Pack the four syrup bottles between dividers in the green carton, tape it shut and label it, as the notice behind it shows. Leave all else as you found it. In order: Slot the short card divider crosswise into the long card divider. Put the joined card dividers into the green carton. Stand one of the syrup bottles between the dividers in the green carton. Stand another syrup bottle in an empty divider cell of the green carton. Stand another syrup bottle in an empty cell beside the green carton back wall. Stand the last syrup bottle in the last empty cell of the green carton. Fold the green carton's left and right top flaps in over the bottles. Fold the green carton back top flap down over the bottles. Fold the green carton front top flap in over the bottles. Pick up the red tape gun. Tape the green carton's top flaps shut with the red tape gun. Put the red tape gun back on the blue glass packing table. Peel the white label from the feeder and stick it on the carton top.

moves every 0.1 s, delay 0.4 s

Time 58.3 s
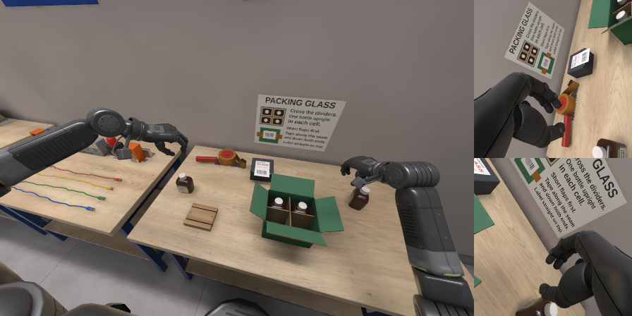C541 R613618352522595523488479597031t515524625i523570625m506569626r490540566l479539560e608617251 L448594361506594534410520461022t515472624i523435626m506435625r490459566l479460559e376562276 E513540

R528511505501515499500
R516506502501509500500
hold
hold
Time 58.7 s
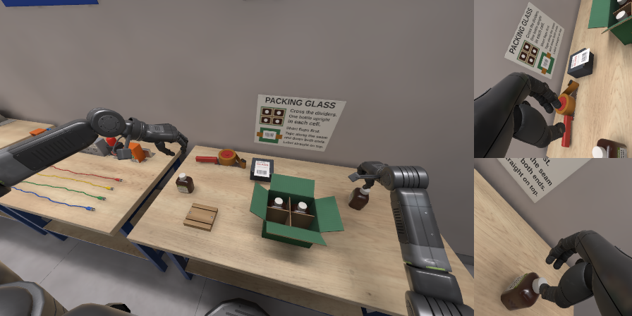C541 R632626355529594516522478595031t515524625i523570625m506569626r490540566l479539560e605618254 L448594361506594534410520461022t515472624i523435626m506435625r490459566l479460559e376562276 E513540

R499499499
hold
hold
R505509502t500498500i500503500m501503500
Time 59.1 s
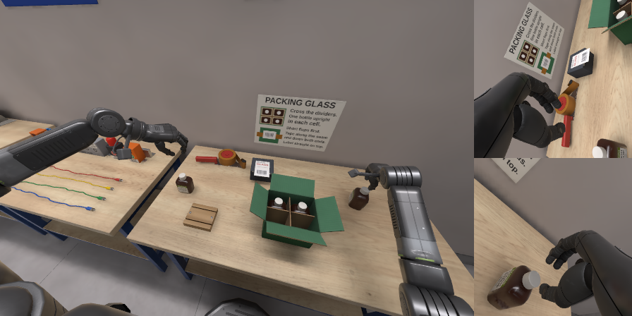C541 R640629356531594512536477590031t515524625i523570625m506569626r490540566l479539560e604618256 L448594361506594534410520461022t515472624i523435626m506435625r490459566l479460559e376562276 E513540

R509519504t500496500i500504500m501504500
R510525503
R508523502m500502500
R505521501
